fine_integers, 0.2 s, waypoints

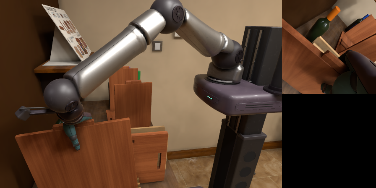R 637 151 266, -10 1 -100, 9 -100 -1, 6, tips 16 30 124, 22 51 124, 5 50 125, -12 49 122, -28 50 109. Base. Camera 526 666 631, -17 -92 -37, -99 17 2
63680,15089,26573,-31249,-1358,1537,571,1580,3002,12354,2193,5126,12435,514,5021,12488,-1236,4857,12213,-2805,4974,10899,0,0,0

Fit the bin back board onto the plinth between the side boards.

63732,15048,29312,-31289,-1318,1428,0,2068,7283,10158,1913,2828,11239,508,3526,11692,-1072,4071,11818,-2705,4876,10900,3,4,-1
